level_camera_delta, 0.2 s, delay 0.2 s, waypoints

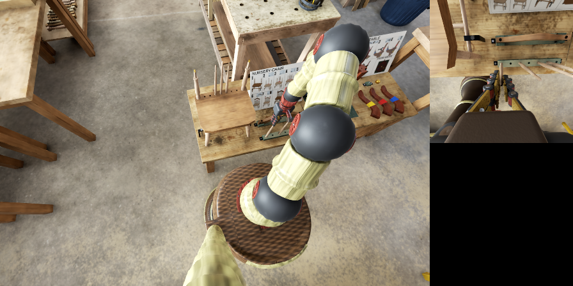R 361 992 519, 0 100 -1, 97 0 24, 7. Base. Camera 1236, 0 93 36, 100 0 0

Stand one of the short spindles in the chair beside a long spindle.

R500497500500501500498 B500500500
